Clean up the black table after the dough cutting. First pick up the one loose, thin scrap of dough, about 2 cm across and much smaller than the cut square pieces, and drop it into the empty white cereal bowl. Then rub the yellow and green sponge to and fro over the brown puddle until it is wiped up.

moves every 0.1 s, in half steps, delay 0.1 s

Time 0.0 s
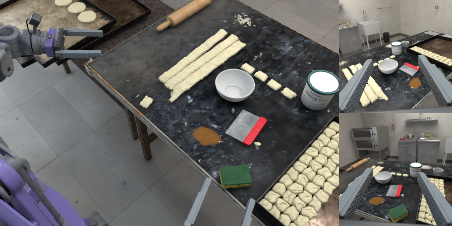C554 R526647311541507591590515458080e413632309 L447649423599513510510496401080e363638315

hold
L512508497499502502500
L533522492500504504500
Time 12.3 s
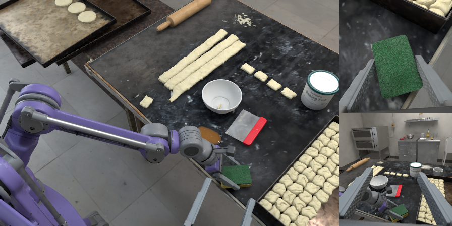C554 R526647311541507591590515458080e413632309 L548739360563577491486500401056e417646363

hold
hold
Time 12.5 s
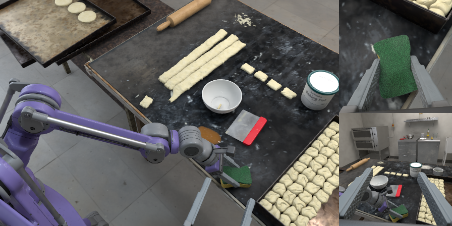C554 R526647311541507591590515458080e413632309 L548739360563577491486500401050e417646363

L494488513
L484474528500500500497
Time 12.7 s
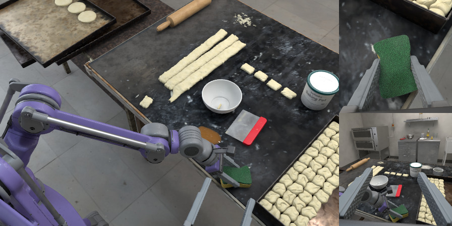C554 R526647311541507591590515458080e413632309 L548738361563577492486500401050e416646363

L473470547
L465474563
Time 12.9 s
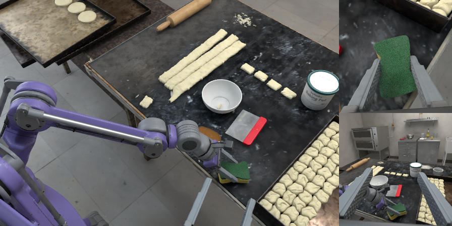C554 R526647311541507591590515459080e413632309 L544734368563577491486500401049e413643364

L461482570
L463490571
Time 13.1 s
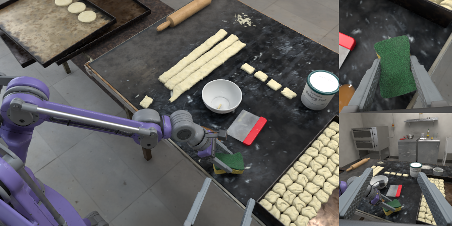C554 R526647311541507591590515459080e413632309 L540732374563577491486500401049e409641366

L464496569
L463500567
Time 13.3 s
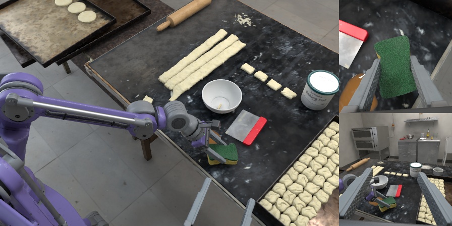C554 R526647311541507591590515459080e413632309 L535732383563577491486500401049e406640368

L467502558
L476504544
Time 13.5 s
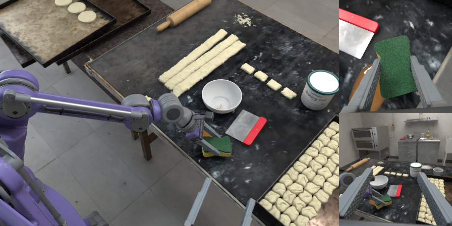C554 R526647311541507591590515459080e413632309 L533732388563577491486500401049e404639369

L488504525
hold
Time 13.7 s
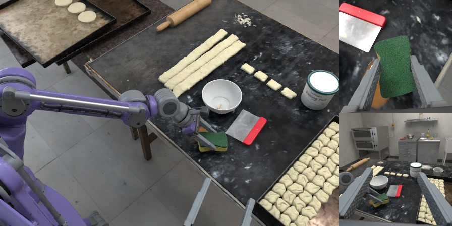C554 R526647311541507591590515458080e413632309 L531732391563577491486500401049e404639370

hold
hold
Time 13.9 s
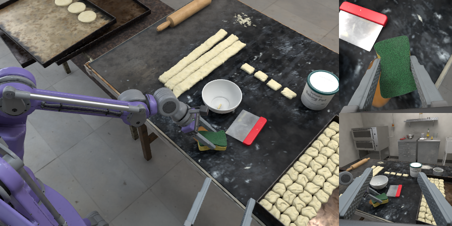C554 R526647311541507591590515458080e413632309 L531732391563577491486500401049e404639370

L500514500
L500528500
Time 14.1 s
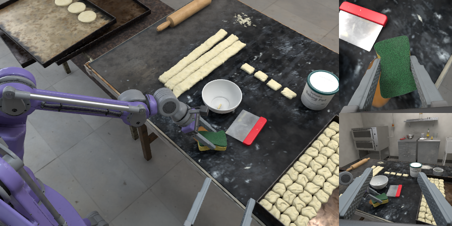C554 R526647311541507591590515458080e413632309 L531734391563577491486500401049e404640370

L500534500
L501532503
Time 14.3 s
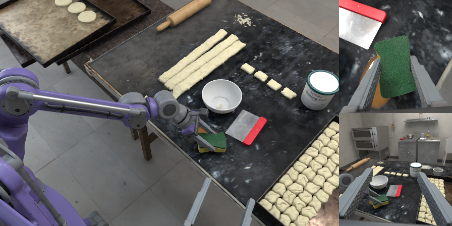C554 R526647311541507591590515458080e413632309 L531737391563577491486500401049e406641371

L500518518
L501506538
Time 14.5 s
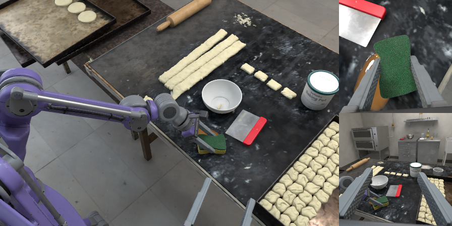C554 R526647311541507591590515458080e413632309 L531739392563577491486500401049e407641372

L505504563
L506504579
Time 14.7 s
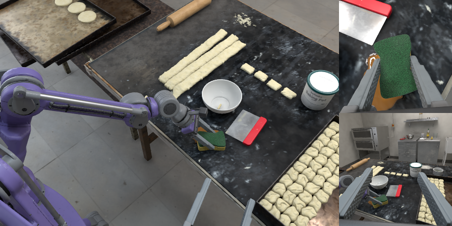C554 R526647311541507591590515458080e413632309 L531739398563577491486500401049e408642374

L505504572
L502502550
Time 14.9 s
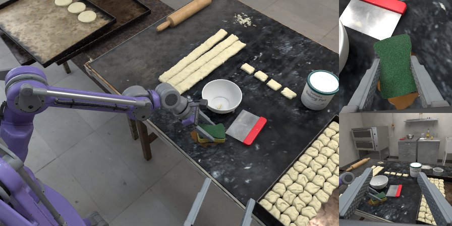C554 R526647311541507591590515458080e413632309 L532740407563577491486500401049e409644376

L499502511
L495502473
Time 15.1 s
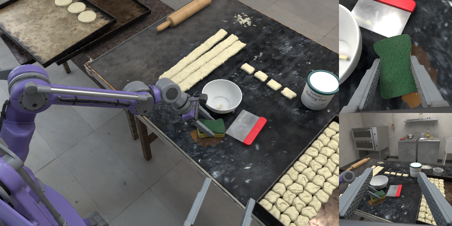C554 R526647311541507591590515458080e413632309 L531740407563577491486500401049e409644377

L491502442
L489502423
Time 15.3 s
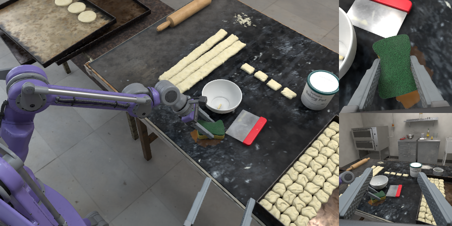C554 R526647312541507591590515458080e413632309 L530740400563577492487500401049e408643375

L490502430
L492502452
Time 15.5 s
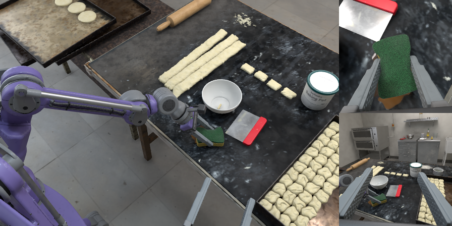C554 R526647311541507591590515458080e413632309 L529740394563577492487501401049e406641372

L495502491
L498502530
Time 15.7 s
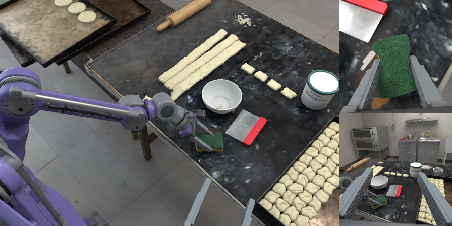C554 R526647311541507591590515458080e413632309 L529740393563577492487500401049e406641372

L498502564
L497502583
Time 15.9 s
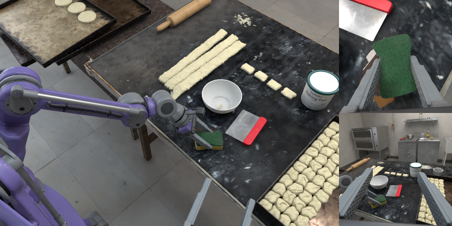C554 R526647311541507591590515458080e413632309 L528739402563577491486500401049e406642374

L498502577
L498502555
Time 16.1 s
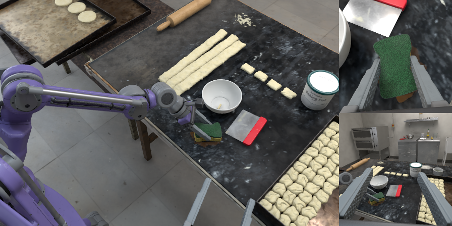C554 R526647311541507591590515458080e413632309 L528739408563577491486500401049e407643376

L497502512
L494502471
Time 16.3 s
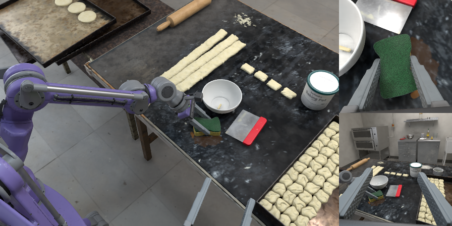C554 R526647311541507591590515458080e413632309 L528740410563577491486500401049e407643377

L489502437
L487502418
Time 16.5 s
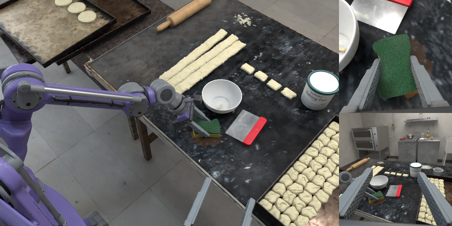C554 R526647312541507591590515458080e413632309 L527740404563577491487500401049e406641375

L488502425
L491502449
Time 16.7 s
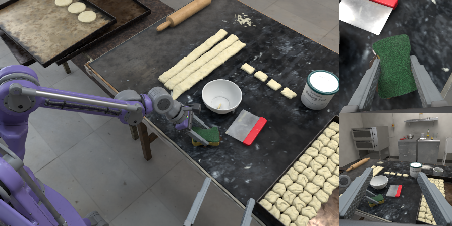C554 R526647311541507591590515458080e413632309 L525740395563577492487500401049e404640372

L495502491
L498502530
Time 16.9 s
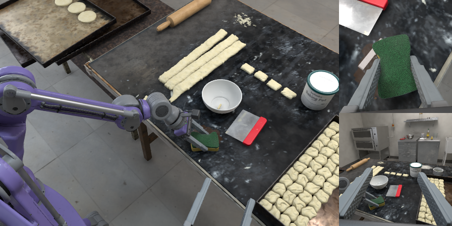C554 R526647311541507591590515458080e413632309 L525740394563577492487500401049e403639371

L501502565
L502502583
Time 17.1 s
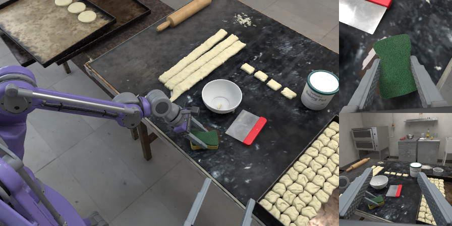C554 R526647311541507591590515458080e413632309 L525739400563577491486500401049e404640373

L501502576
L500502554
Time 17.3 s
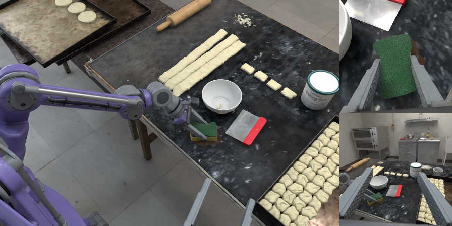C554 R526647311541507591590515458080e413632309 L525739408563577491486500401049e405642376

L499502511
L496502471
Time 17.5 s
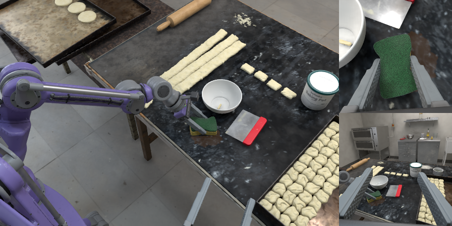C554 R526647311541507591590515458080e413632309 L525739409563577491486500401049e405642377

L493502437
L492502416
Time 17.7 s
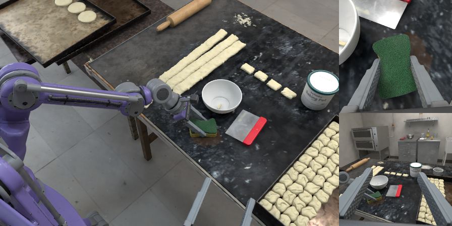C554 R526647312541507591590515458080e413632309 L524740402563577492487500401049e404641375

L493502423
L494502444
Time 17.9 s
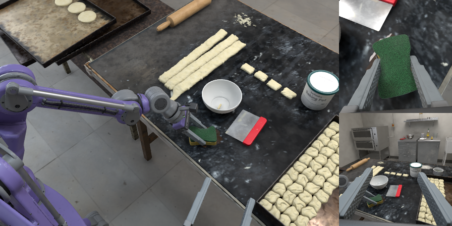C554 R526647311541507591590515458080e413632309 L523740396563577492487500401049e402639372

L497502470
hold
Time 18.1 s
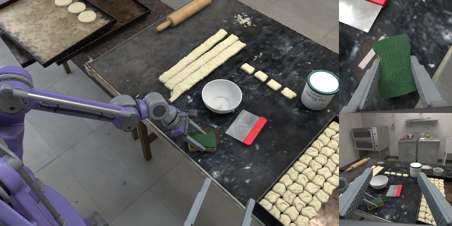C554 R526647311541507591590515458080e413632309 L523740392563577492487501401049e402638371

hold
hold
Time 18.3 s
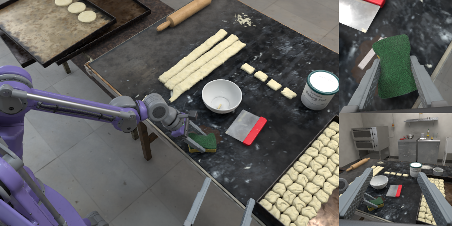C554 R526647311541507591590515458080e413632309 L523740392563577492487500401049e402638371

L514484480
L530464461
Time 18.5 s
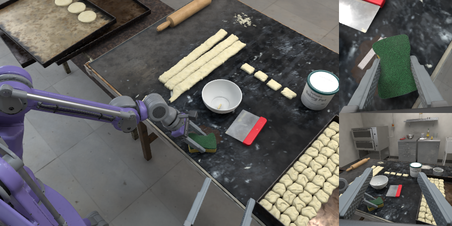C554 R526647312541507591590515458080e413632309 L525737389563577492486500401049e401638370

L546458442
L556464427500498500500
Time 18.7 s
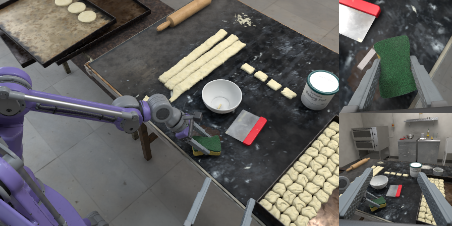C554 R526647311541507591590515458080e413632309 L529734385563577492486500401049e402638368

L562480419
L565498418
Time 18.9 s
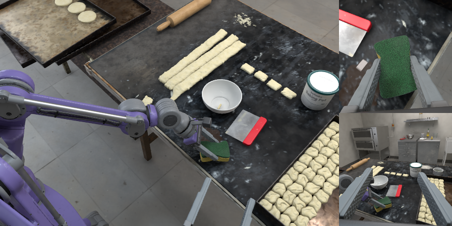C554 R526647311541507591590515458080e413632309 L536731376563577492487500401049e405639366

L556516427
L545528440
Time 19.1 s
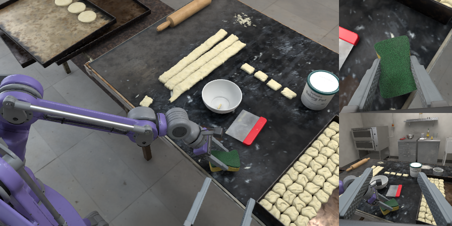C554 R526647311541507591590515458080e413632309 L542733367563577492487500401049e410642364

L535532455
L525532468
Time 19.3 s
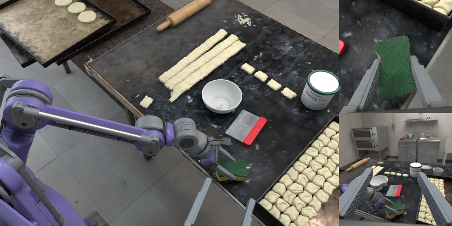C554 R526647311541507591590515458080e413632309 L547737361563577492487500401049e415645363

L513520482
hold
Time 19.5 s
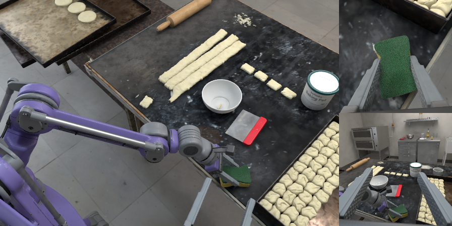C554 R526647311541507591590515458080e413632309 L548739360563577492487500401049e417646362

L500502500
hold
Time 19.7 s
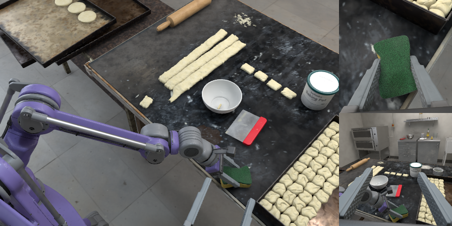C554 R526647311541507591590515458080e413632309 L548739360563577492487500401049e417646362

L500502500500500500531
hold
